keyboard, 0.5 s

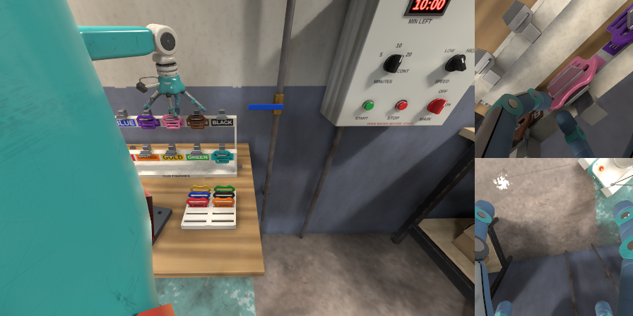R 503 -64 -1, 0 100 0, -58 0 82, 126, tips 0 -73 123, 72 0 123, 0 72 123, -72 0 123. L -213 225 597, -3 99 10, -100 -3 -1, 126, tips 0 101 103, 12 0 123, 0 -98 106, -12 0 123. Base. Head 55 35. Camera 456, 0 57 82, 100 0 0

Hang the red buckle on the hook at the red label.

L> d4 r14 s69 i1
